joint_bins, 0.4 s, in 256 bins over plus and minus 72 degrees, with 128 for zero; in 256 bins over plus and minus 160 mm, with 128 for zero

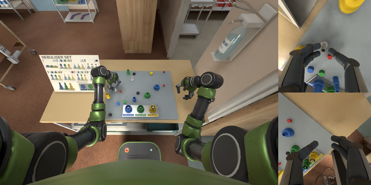R joints 20 3 128 37 -107 135, 455 -287 987, 0 0 -100, -72 -70 0, 34, tips 0 -26 145, 12 25 147, -12 25 146. L joints 3 14 95 31 -86 127, 581 195 876, -2 3 -100, 59 -81 -4, 19, tips 0 18 145, 12 -18 146, -12 -18 146. Torso joints 643. Base. Head 0 60. Camera 100 0 1631, 50 0 -87, 0 -100 0

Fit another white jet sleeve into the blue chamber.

128 128 128 128 128 128 69 128 128 128 128 128 128 128 128 128 128 128 128 128 128 128 13 128 125 127 128 131 128 128 131 128 128 128 128 128 128 128
